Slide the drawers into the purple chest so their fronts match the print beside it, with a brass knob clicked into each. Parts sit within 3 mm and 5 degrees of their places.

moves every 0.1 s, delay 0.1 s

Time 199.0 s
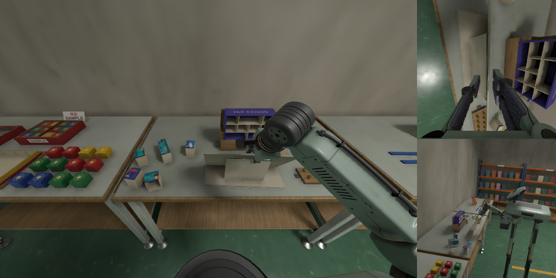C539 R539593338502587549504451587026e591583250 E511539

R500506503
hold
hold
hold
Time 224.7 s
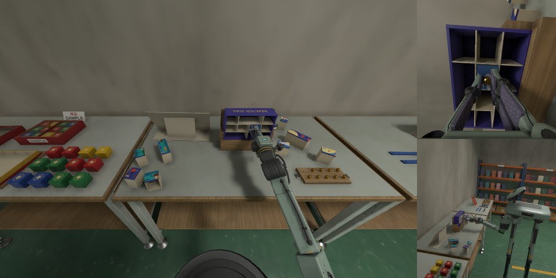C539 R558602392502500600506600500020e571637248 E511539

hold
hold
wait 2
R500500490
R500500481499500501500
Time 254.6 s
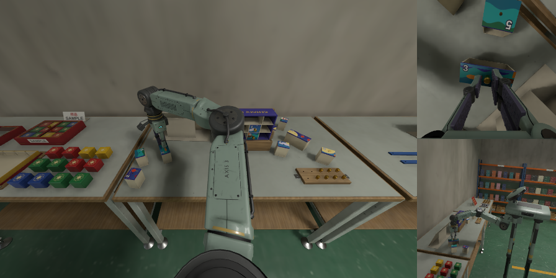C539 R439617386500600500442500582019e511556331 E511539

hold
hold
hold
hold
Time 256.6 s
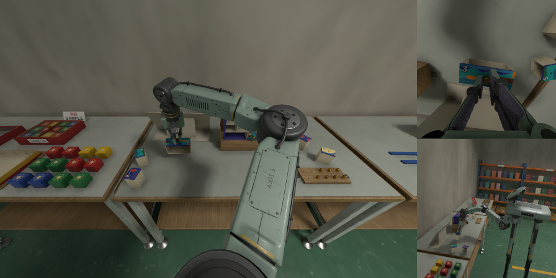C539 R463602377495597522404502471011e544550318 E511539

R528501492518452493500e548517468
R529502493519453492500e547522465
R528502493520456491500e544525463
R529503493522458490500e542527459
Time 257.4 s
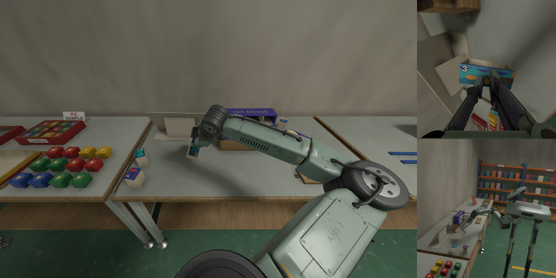C539 R488604370468576556504560420011e582572282 E511539

R529504495527474485500e522528448
R529505495527478484500e517523449
R529506495528481482500
R529506496528484480500
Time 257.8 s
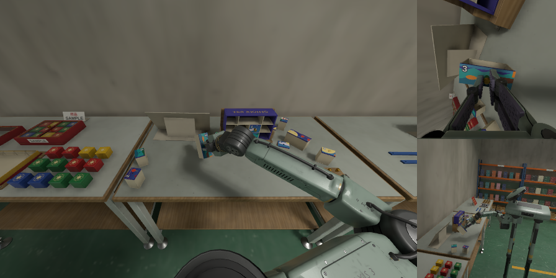C539 R498606368462562568538578450011e588580266 E511539

R530505497528488479500
R530506497527492477500
R529506497527495475500
R530507499526498473500
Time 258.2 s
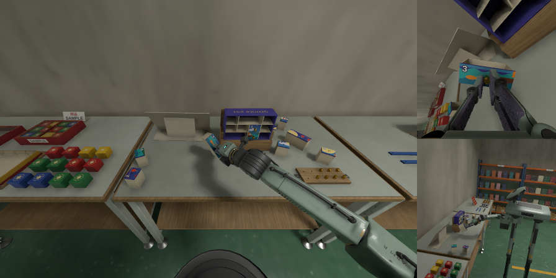C539 R510608366464544582568573491011e590590247 E511539

R530507500526501472500
R530508501524505470500
R530507502522507469500e480554477
R529508505519508469500e480548483
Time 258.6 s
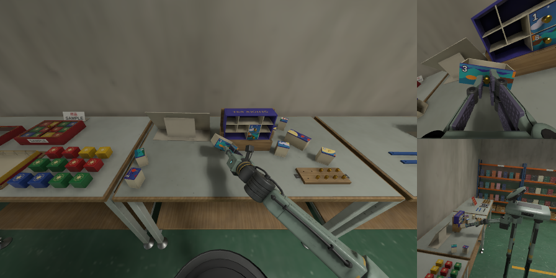C539 R523611366478523595591539511011e587606233 E511539

R527508508517509470500
R520507511512508475500
R515505512509507480500
R508502510506505487500
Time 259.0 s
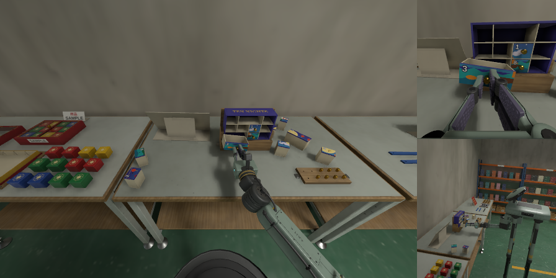C539 R534614370497505600600494504011e578625230 E511539

R503501507504504493500
R500500504501502497500
hold
R501499500
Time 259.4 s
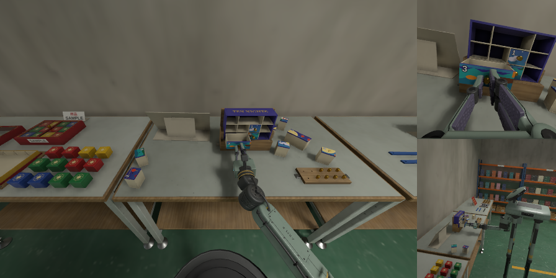C539 R535615372501500600599484499011e577628232 E511539

hold
hold
R500500500501500500500
R500501501
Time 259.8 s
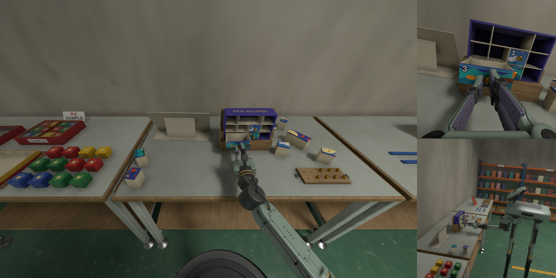C539 R535615372501501600599484499011e577627232 E511539

R500502504501499502500
R500502507
R500501508500499501500
R500500507
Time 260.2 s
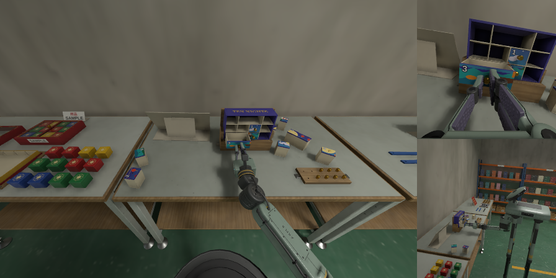C539 R535615374500500600599486500011e576629234 E511539

hold
hold
hold
R499500509
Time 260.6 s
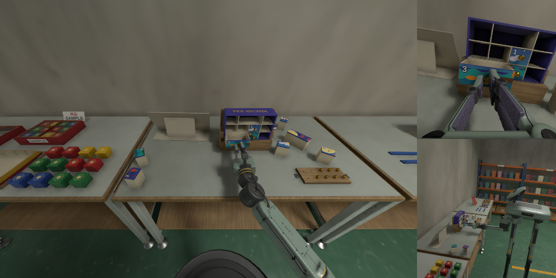C539 R536615375500500600599486500011e577629234 E511539

R499499517
R499500525
R500500527e499503527
R500500526
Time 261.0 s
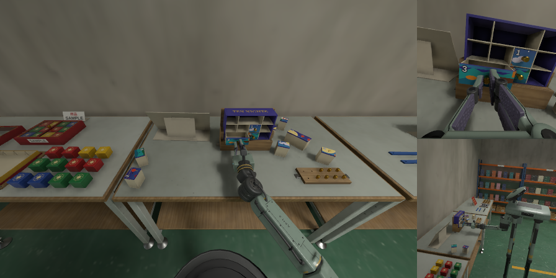C539 R535615381500500600599485500011e577628241 E511539

R500500523
R500499517
R500500512
R500499506
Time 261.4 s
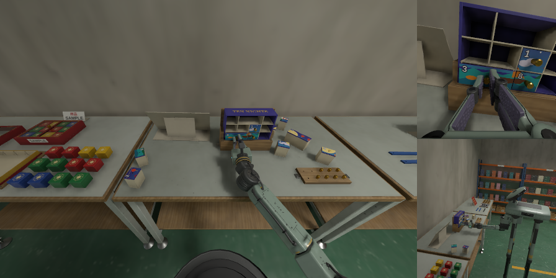C539 R536615391500500600599486500011e577629250 E511539

hold
hold
R501500501500500500510
R501500500
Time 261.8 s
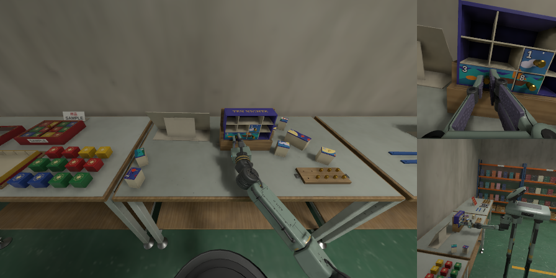C539 R536615392500500600599486500013e577629252 E511539

R500500499
hold
hold
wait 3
R500500491500500500504
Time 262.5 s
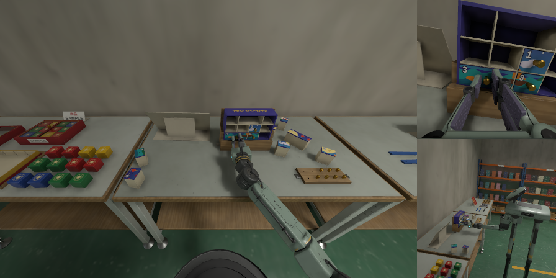C539 R536615392500500600599486500022e577629251 E511539

R501501481
R509500473497503503500
R519500472493506507500
R535499474488511515500e513474477
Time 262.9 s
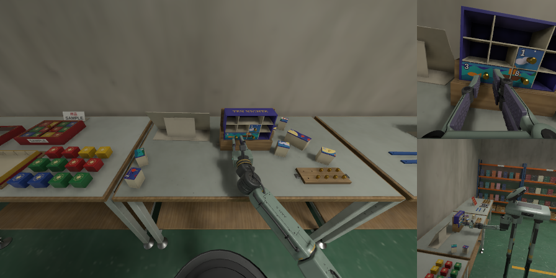C539 R537615385501501600599487499025e578628245 E511539

R547500476483517522500e516466484
R554500478479522528500e517463494
R555501478477525531500e516462503
R555501478477525532500e513465506
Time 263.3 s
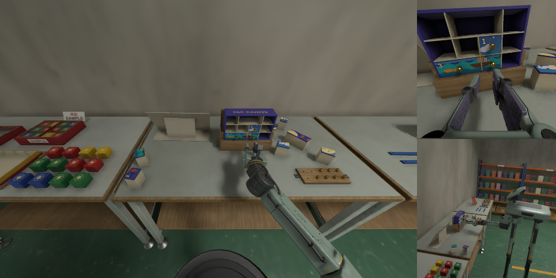C539 R554615375519525595597512478025e583616238 E511539

R554500478478525532500
R553500479480524531500
R553500478480523530500
R554500478479520528500
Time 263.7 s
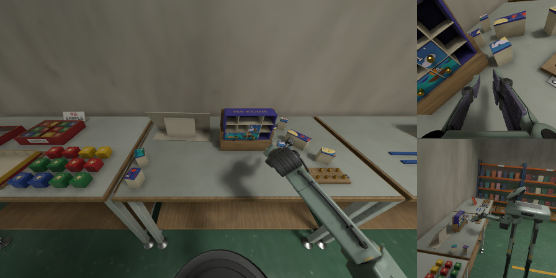C539 R576616366528562573570539440025e588604239 E511539

R552500478478517526500
R552501477476515523500
R551503476475513520500
R550504477475510515500e501468530
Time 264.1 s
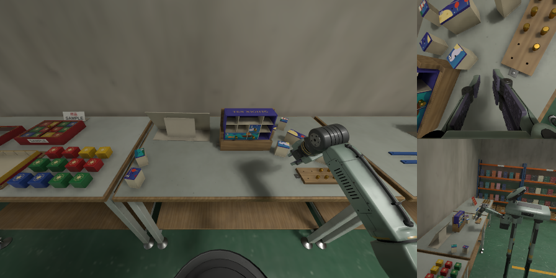C539 R598616356515589544536536414026e590593245 E511539

R550506478475509512500e499468536
R544510481478509507500e497476534
R536515485482509503500e497487529
R523517490489507500500e498496519
